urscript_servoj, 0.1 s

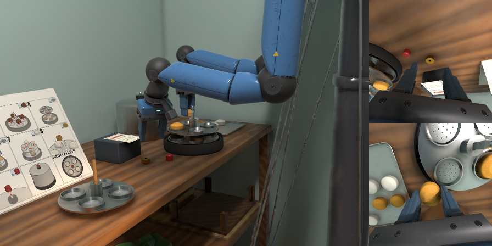R joints 7 4 101 0 -105 9, 458 -261 117, 0 -1 -100, 26 96 0, 42. L joints -7 -3 106 16 -84 -42, 472 106 114, 27 -32 -91, 76 65 0, 52. Torso joints 786. Base. Camera 55 1144 398, 28 -94 -22, -96 -28 -4
servoj([0.1166, 0.0745, 1.7677, -0.0050, -1.8406, 0.1494]) # right
rq_move(140) # right
servoj([-0.1174, -0.0604, 1.8466, 0.2871, -1.4629, -0.7291]) # left
rq_move(113) # left
set_torso([0.786])
set_base([0.000, 0.000, 0.0000])

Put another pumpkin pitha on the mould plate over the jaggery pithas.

servoj([0.0186, 0.0386, 1.8181, 0.0018, -1.8595, 0.2496]) # right
rq_move(145) # right
servoj([-0.1181, -0.0599, 1.8457, 0.2869, -1.4626, -0.7286]) # left
set_base([0.000, 0.000, 0.0001])
